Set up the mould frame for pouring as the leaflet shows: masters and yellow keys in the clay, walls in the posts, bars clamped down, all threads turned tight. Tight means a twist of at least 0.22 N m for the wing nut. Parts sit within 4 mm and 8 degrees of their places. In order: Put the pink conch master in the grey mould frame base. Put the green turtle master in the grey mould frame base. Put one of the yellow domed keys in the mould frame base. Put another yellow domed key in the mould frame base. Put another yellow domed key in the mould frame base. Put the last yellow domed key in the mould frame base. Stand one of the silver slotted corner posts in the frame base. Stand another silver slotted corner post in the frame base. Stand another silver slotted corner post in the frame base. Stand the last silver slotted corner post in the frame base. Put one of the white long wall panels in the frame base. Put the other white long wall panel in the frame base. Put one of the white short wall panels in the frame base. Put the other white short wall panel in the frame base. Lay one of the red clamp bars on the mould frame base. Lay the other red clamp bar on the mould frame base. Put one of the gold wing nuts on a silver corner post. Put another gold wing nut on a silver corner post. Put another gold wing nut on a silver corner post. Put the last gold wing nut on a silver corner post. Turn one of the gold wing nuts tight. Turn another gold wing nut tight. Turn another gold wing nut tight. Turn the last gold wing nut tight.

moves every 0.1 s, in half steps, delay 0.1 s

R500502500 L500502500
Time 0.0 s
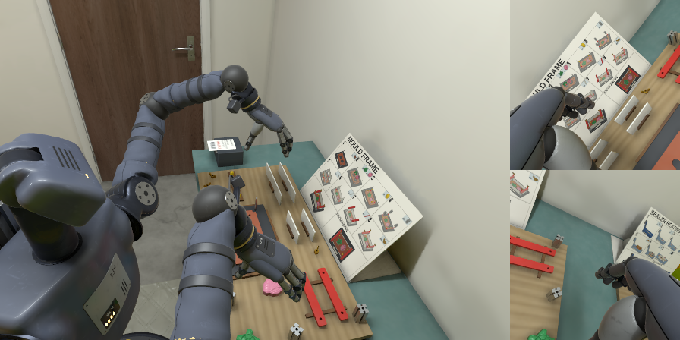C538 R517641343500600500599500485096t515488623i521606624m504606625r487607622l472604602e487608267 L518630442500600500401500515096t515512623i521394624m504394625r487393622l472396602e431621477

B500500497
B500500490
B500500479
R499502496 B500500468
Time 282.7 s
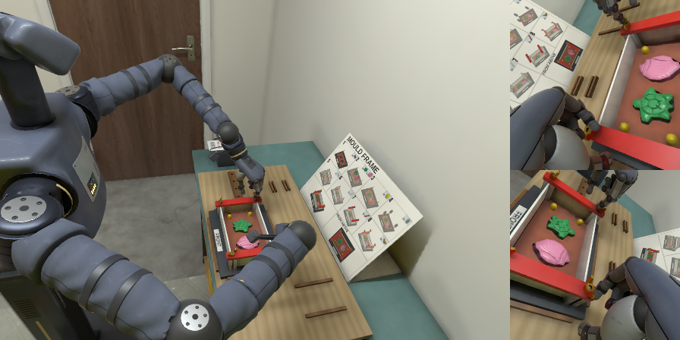C538 R530683391501600500497500600018t515523624i514570625m506544574r490540566l479539559e484624306 L508683453500600500414500551018t515476624i516431625m506457574r490460566l478461560e433604516

R485500496500492500500i501494499 L494502509501490502500
R486500501500492500500i501496500 L497502512501490502500i499500500
R484502505500492500500i501498500 L499502516500490500500
R486504508498492501500i501501500 L503504518500490500500i498502500
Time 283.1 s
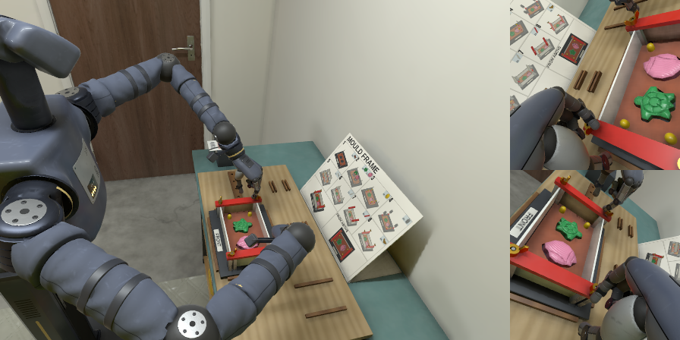C538 R528683390501600500492500600015t515524624i515564624m506544574r490540566l479539559e484624305 L506683453500600500411500545019t515476624i517428626m506457575r490460566l478461560e432604517

R488504511498492501500i500503500 L508504521502488499500i498503500
R492504516500492500500i500505501 L511504524502486499500i498503500
R494504519500492500500i499506501 L511504522500486500500i497500500
R498504517500492500500i499507502 L510504507500490500500
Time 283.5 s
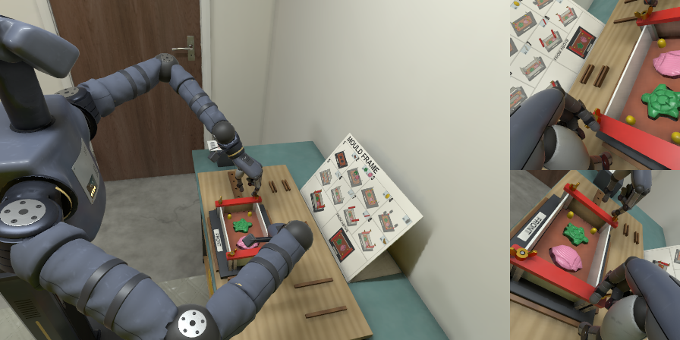C538 R526683392501600500486500599015t515524624i516563624m506544574r490540566l479539559e485625307 L507683456500600500408500538017t515476624i516433625m506457575r490460566l478461560e431605518

R501504512500492500500i499508502 L515504504500490500500i498498500
R504504512500492500500i499508502 L516504501500490500500i498496500
R508504514500492500500i499508501 L514504499501490502500i498494501
R511502514500492500500i499508501 L515504496500490500500i498493501
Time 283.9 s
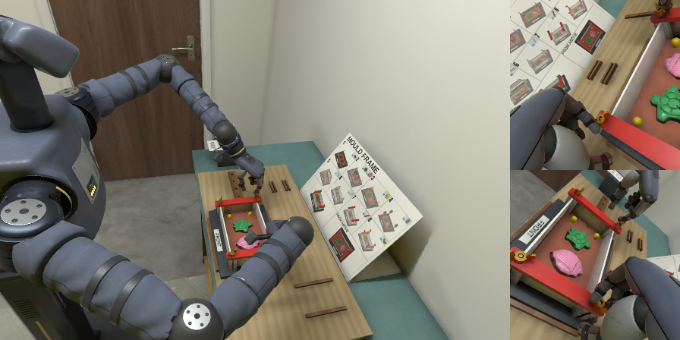C538 R526683394501600500480500598017t515524624i516567625m506544575r490540566l479539559e486626310 L510683457500600500405500531015t515476624i515436625m506457575r490460566l478461560e433606516

R514502515500492500500i499508501 L514504492500490500500i498492501
R516502511500494500500 L512504489500490500500i498492501
R518502507500494500500i499504500 L508504484500490500500
R520502503499494498500 L506504481500490500500i499494500
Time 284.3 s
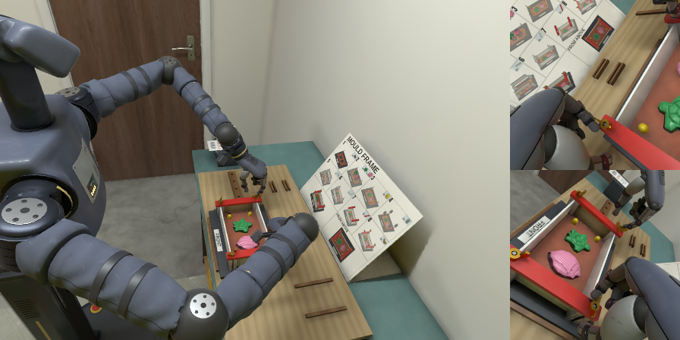C538 R528683397500600500474500597020t515524624i515573626m506544575r490540566l479539559e488626315 L512683456500600500403500524018t515476624i514430626m506457575r490460566l478461560e435607515

R520500500499494498500i499501499 L503504480500490500500
R519500498500492500500i499499499 L500504480500492500500
R519500496502492499500i499497499 L498502481500492500500i500499500
R517502492502494499500i499496500e504490509 L496502481500492500500i501501500e512492489
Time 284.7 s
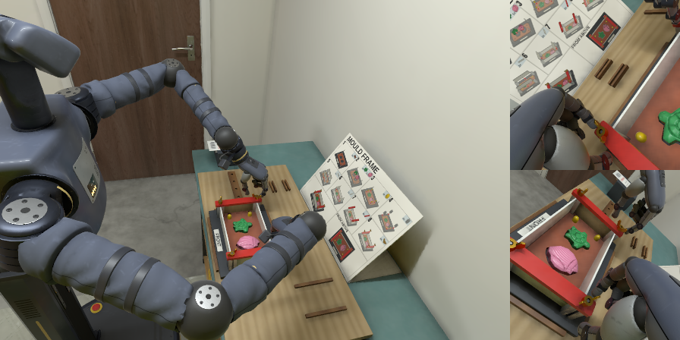C538 R531683397500600500468500595021t515523624i515575625m506544575r490540566l479539559e489627318 L512683453500600500401500516020t515476624i514426626m506457575r490460566l478461560e438608513

R514502489500494500500i499495500e503490508 L493502480500492500500i501502500e511492492
R510500487500494500500i500494500 L491502482500490500500i501503500
R506502485499494498500i500493499 L488502484500490500500i501504500
R504502485499492498500i501493499 L488502487501492502500i501505499
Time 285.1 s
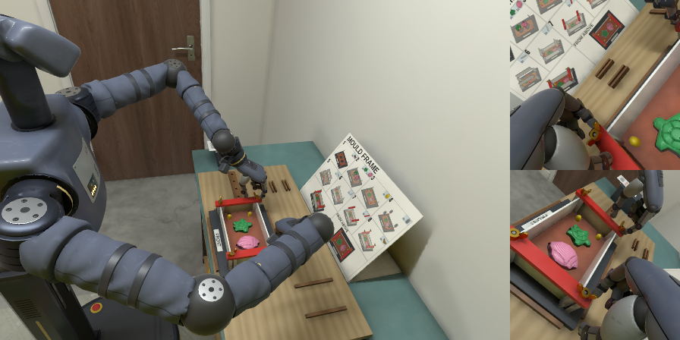C538 R533683395500600500464500593021t515523624i514574626m506544574r490540566l479539559e489626320 L511683450501600500400501508021t515476624i514425626m506457575r490460566l478461560e439607512

R501502484500492500500i501492499 L486502488501492502500i501506499
R499502486500494500500i501492499 L486502491498492501500i501507499
R496502488500496500500i501491499 L487502492498494501500i502508499
Li502509499
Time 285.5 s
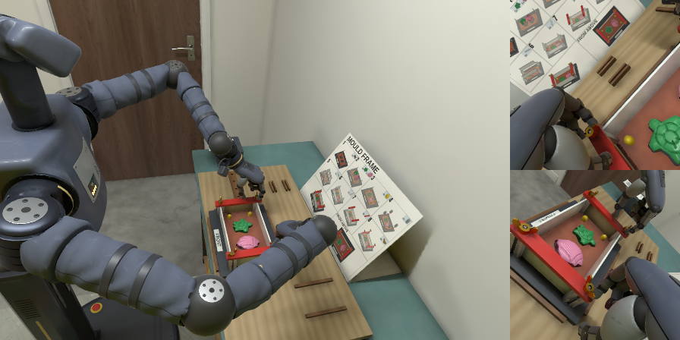C538 R534683392501600500459500591019t515523624i514572626m506544574r490540566l479539559e489626319 L509683449500600500400500502021t515476624i514425626m506457575r490460566l478461560e440608511

Ri501493499 Li501510499
Ri501495499 Li501510499
Li500509499
Ri501497499
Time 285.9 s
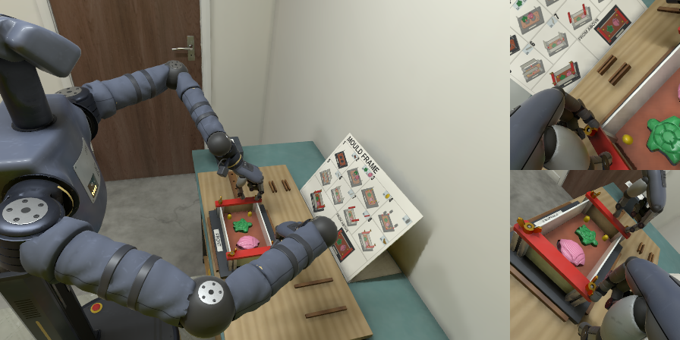C538 R533683392501600500459500591017t515523624i515567625m506544574r490540566l479539559e489626319 L509683449500600500400500501018t515476624i516430626m506457575r490460566l478461560e440608511

R499500498
R498500497500498500500i501499500 L493504500500500500500
R492500493500494500500 L488504501500496500500
R488500491500492500500i501500500 L487504502501492502500
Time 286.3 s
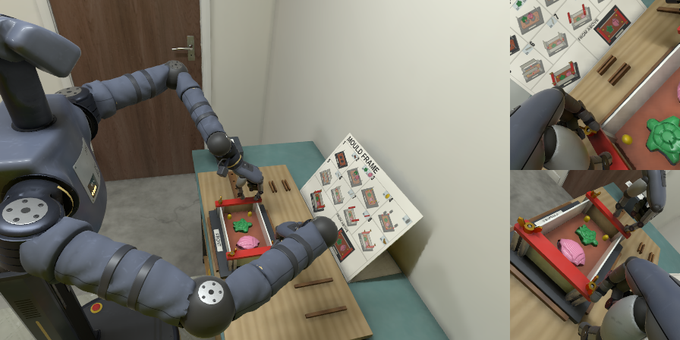C538 R533683392501600500458500591017t515524624i515567625m506544574r490540566l479539559e489626319 L508683449500600500400500501017t515477624i515432626m506457575r490460566l478461560e439608512

R485502494500492500500 L488502507501490502500i500504499
R485502496500492500500i501500500 L489502508500490500500
R484502499498492501500i500501500 L491502512500490500500i500502499
R485504504498492501500i500502501 L495502514500490500500i500500499
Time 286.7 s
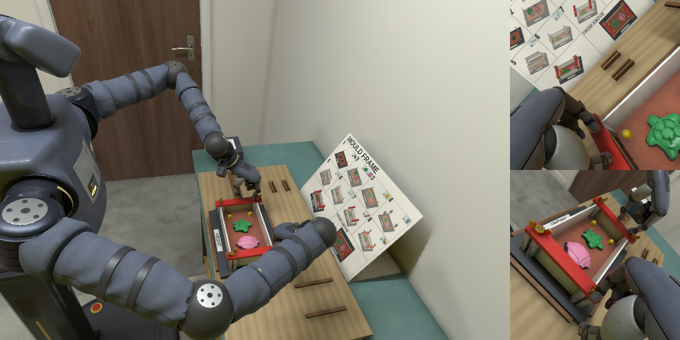C538 R531683390501600500453500588016t515524624i516566625m506544574r490540566l479539559e489626318 L506683450500600500400500494016t515476624i516434625m506457575r490460566l478461560e439608512

R486504508500492500500i500503501 L500502513500490500500i499499499
R487504510500492500500i500504501 L502502513500488500500i499498500
R488504511500490500500i499505501 L504504512500488500500i498497501
R491504514500490500500 L505504514500490500500i498496501
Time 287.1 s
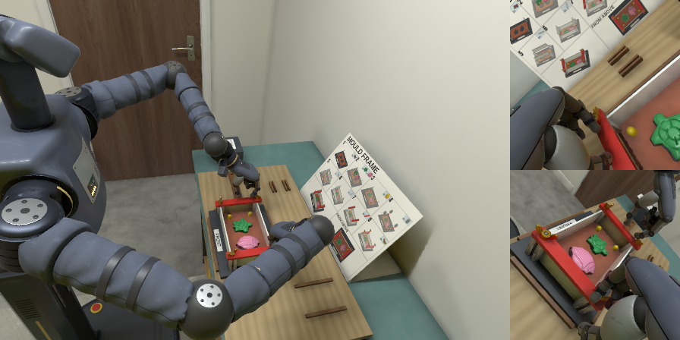C538 R529683391501600500448500585016t515524624i516566625m506544574r490540566l479539559e489627319 L506683452500600500401500486016t515476624i516434624m506457575r490460566l478461560e439609512

R495504516500492500500i499506501 L508504514501490502500i498496501
R498504517498492501500 L511504512501488502500i498495501
R500504520498492501500i499507501 L513504508500488500500i498494501
R504504519500492500500 L515506506500488500500i498493501
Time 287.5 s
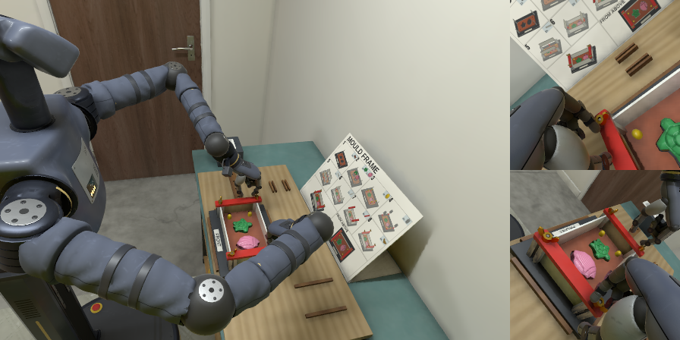C538 R528683394500600500443500582017t515524624i515567625m506544574r490540566l479539559e490627323 L508683453500600500402500479015t515476624i516435625m506457575r490460566l478461560e440609511

R507502520499492498500i499508500 L515506504500488500500i498491501
R512504519499494498500 L516506501500490500500i498489501e513492488
R515504516500492500500i499505500 L519506498500490500500i498487502
R517504512500492500500 L520506493500490500500i498485502
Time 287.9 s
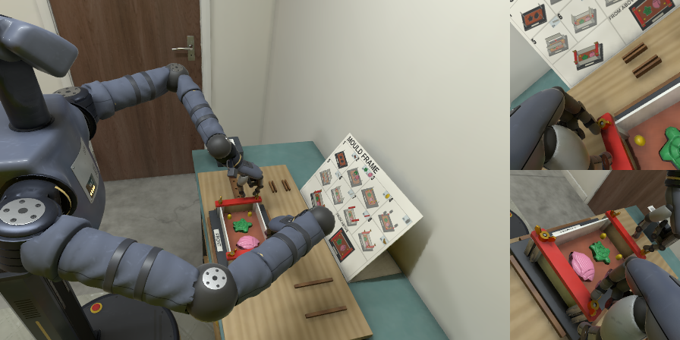C538 R529683397501600500438501579019t515524624i516572625m506544575r490540566l479539559e491626328 L509683453500600500404500472014t515476624i515437624m506457575r490460566l478461560e442609508

R520504510500494500500 L518508487500490500500i498484502
R521504504500494500500i499499500 L514508485498490501500i498486501
R518502501502492499500i499497500 L508504481498490501500i500495501
R513500498502492499500i499495500 L503502480500490500500i500501500
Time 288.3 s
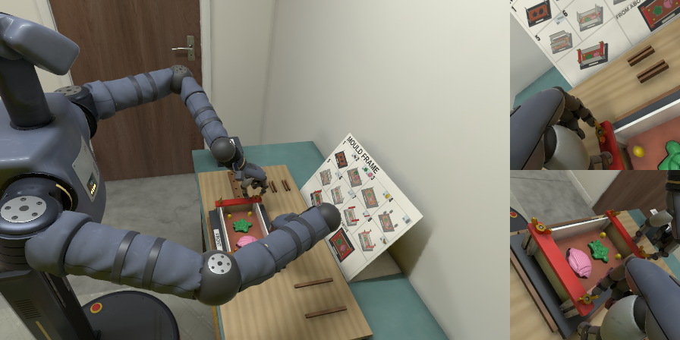C538 R533683398500600500434500575021t515524624i515576626m506544575r490540566l479539559e492626334 L513684451500600500407500464023t515476624i513420626m506457575r490460566l478461560e446610505

R512500493500494500500i499494499 L500500483502490499500i501505500
R512502493500494500500i500493499 L498502484500492500500i501507500
R510502490499492498500i501492499 L495504486500492500500i501509500
R506502488499492498500i501491499 L494502489500490500500i501507499
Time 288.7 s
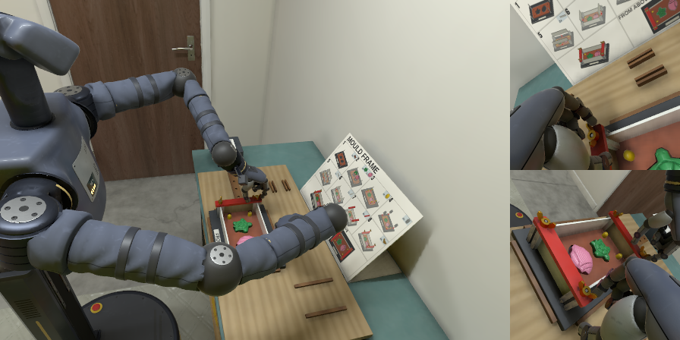C538 R535683397500600501430500571021t515523624i514575626m506544574r490540566l479539559e492626338 L512683447500600500409500457021t515476624i514424626m506457574r490460566l478461560e449611502

R503502488500492500500i501491499 L492502489500490500500
R502504486500492500500i501491499 L490502490501490502500
R499504486498492501500i501491499 L490502493500490500500i500501500
R494504485498492501500i501492499 L490502497500490500500
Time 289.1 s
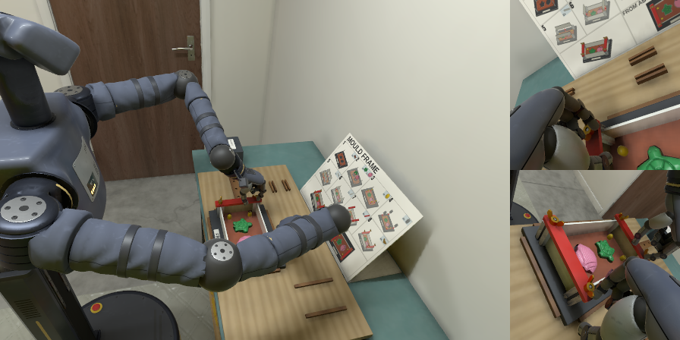C538 R536683395501600501425500567019t515523624i514570626m506544574r490540566l479539559e492626339 L511683445500600500413500451018t515477624i515430625m506457574r490460566l478461560e450611500

R490504487500492500500i501494499 L488502501500490500500
R489504488500492500500i501497499 L488500501500490500500
R487504492498492501500 L486502505501490502500e500492497
R485502496497492500500i500502500 L487502510501490502500e500488500
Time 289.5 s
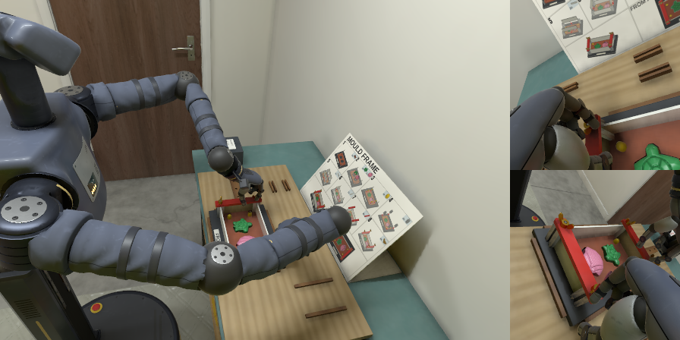C538 R534683392500600501422500563015t515524624i515564624m506544574r490540566l479539559e492626337 L509684445500600500417500445018t515476624i516429626m506457575r490460566l478461560e450611499

R486502501499492498500i500504501 L491500512500490500500i499501500e498496501
R487502502500492500500i500505501e500496493 L494502512500490500500e500498503
R486502505500492500500i500506501e500494497 L495502514500488500500
R488502511500492500500i500507501e502490506 L499502516500488500500
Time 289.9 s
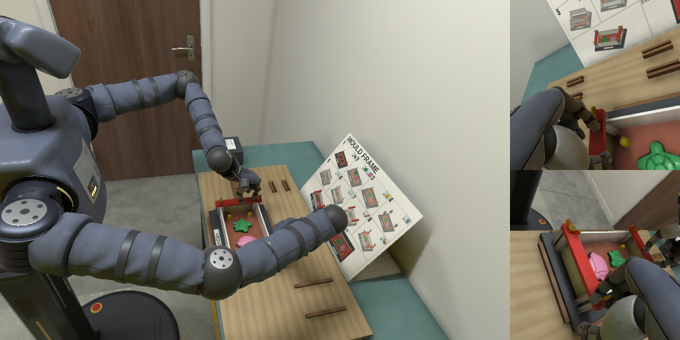C538 R532683392501600500418501558015t515524624i516564624m506544574r490540566l479539559e492626335 L507683447500600500421500439017t515476624i516432625m506457575r490460566l478461560e450611499

R490504513500492500500 L500504517501488502500
R492502516500492500500i499508501 L503504518501490502500i498497500
R495502516500492500500 L506504515500490500500
R499502518500492500500i499508501 L508506514500488500500i498494501
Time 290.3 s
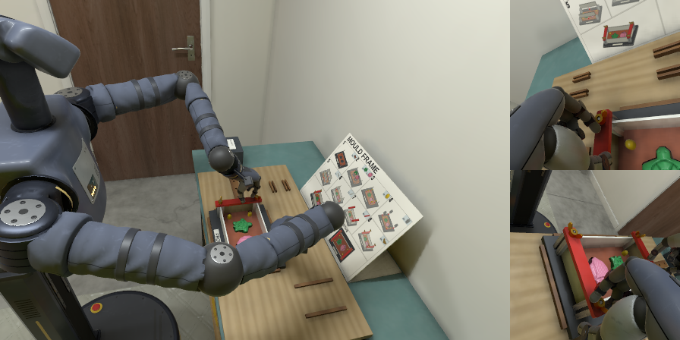C538 R530683394501600500415501553017t515524624i516567625m506544575r490540566l479539559e492625338 L508683449500600500425500434015t515476624i516435625m506457575r490460566l478461560e450611499

R500502520500492500500 L511506512500488500500i498492501
R504502522500494500500i499507501 L513506510500488500500i498490501
R508502521500494500500 L516506508500488500500i498488501
R506502518500494500500i498504501 L519506506500488500500i498486502
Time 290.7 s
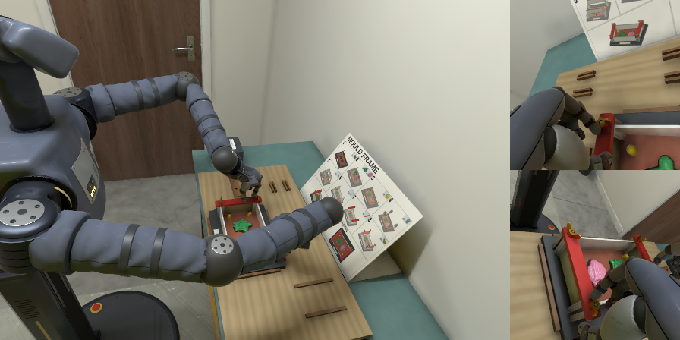C538 R530683397500600500412500548019t515524624i516572625m506544575r490540566l479539559e492626345 L509683450500600500431500428014t515476624i516438624m506457574r490460566l478461560e452612497

R498504514 L524506502500490500500i498484502
R493504508i498500500 L526506498499490498500i497482503
R492506503i500497499 L528506494499490498500i497480503
R496508501i501495499 L532506493499494498500i497477503
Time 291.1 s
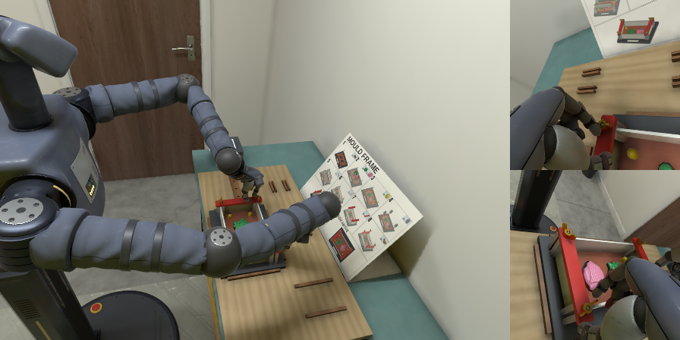C538 R528683400501600500411501546021t515523624i514575626m506544575r490540566l479539559e492626344 L510683450499600500437500422014t515476624i516439623m506457575r490460566l478461560e454613494

L533508500499498498500i498477502
R507508500 L526512505i498480501
L512510513
R497498502i500499500 L501500514i501509500
